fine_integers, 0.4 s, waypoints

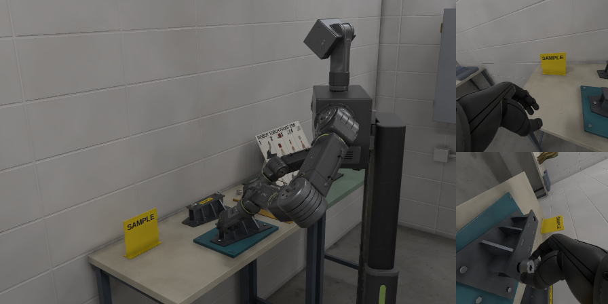R 375 -229 110, 31 -32 -90, 73 68 1, 12, tips 13 22 104, 13 56 105, 5 38 53, -9 35 47, -18 35 43. L 401 153 190, 7 -44 -89, -98 -19 1, 14, tips 13 -26 104, 20 -52 105, 5 -52 105, -9 -33 56, -18 -33 50. Base. Camera 196 1506 870, 14 -95 -29, -99 -14 -3
37478,-22915,10964,10825,24811,-2387,1180,1258,2247,10429,1281,5588,10510,537,3788,5308,-873,3507,4691,-1843,3510,4252,40071,15319,19012,21555,-17782,4979,1368,1281,-2598,10411,2007,-5239,10532,544,-5214,10516,-864,-3345,5572,-1763,-3301,4977,0,0,0

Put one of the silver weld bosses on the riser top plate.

37280,-22943,10164,10885,24773,-2430,0,1347,3618,10067,1472,4214,10091,538,3792,5303,-796,3439,4769,-1788,3417,4323,40042,15229,19029,21510,-17724,4959,1416,1320,-2575,10445,2033,-5202,10543,546,-5220,10513,-871,-3334,5568,-1731,-3306,4984,5,-6,2
